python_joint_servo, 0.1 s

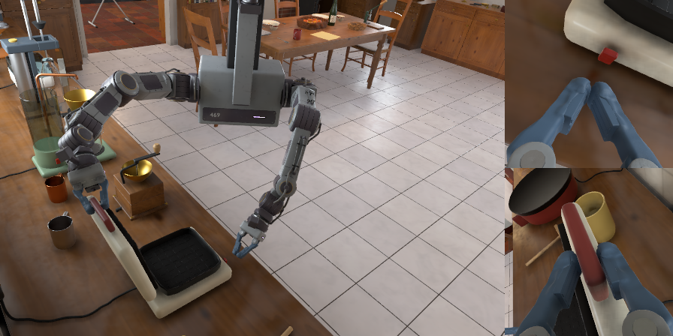R joints 115 37 31 44 -16 -32 140, 661 -338 1226, 82 42 -39, 39 -91 -17, 14. L joints 102 -7 13 75 -18 15 144, 532 -3 941, 56 -54 -63, -69 -73 0, 0. Torso joints 575. Camera 1315 -88 1791, -82 10 -56, 6 99 9
right.servo_j([2.012, 0.643, 0.538, 0.774, -0.271, -0.563, 2.438])
right.gripper.move(0.014)
left.servo_j([1.772, -0.128, 0.228, 1.307, -0.320, 0.267, 2.514])
left.gripper.move(0.000)
torso.move(0.575)

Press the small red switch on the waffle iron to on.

right.servo_j([2.010, 0.640, 0.532, 0.772, -0.254, -0.541, 2.448])
right.gripper.move(0.000)
left.servo_j([1.751, -0.127, 0.243, 1.286, -0.304, 0.277, 2.507])
